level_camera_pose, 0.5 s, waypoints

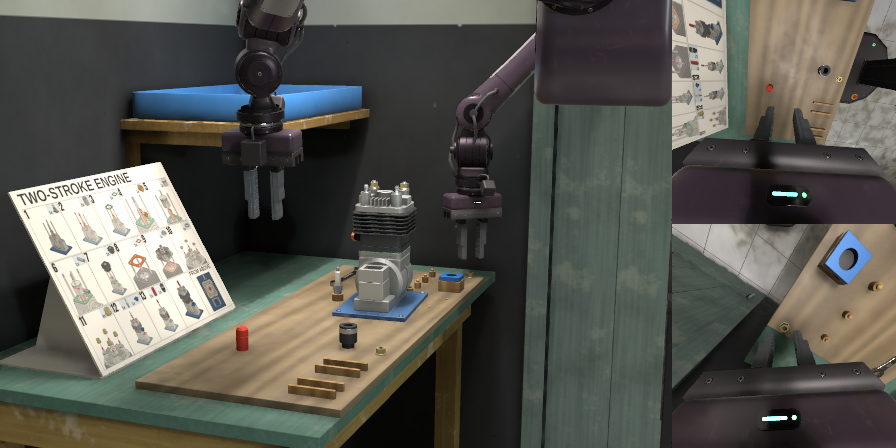R 275 412 2000, 0 100 0, -95 0 -30, 27. L -105 242 1484, 3 99 10, 96 0 -30, 26. Base. Camera 475, 0 17 98, 100 0 0
R569603750500600500405500470027 L474560621503599510596500470026 B500500500

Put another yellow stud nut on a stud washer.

R569612750500600500412500452027
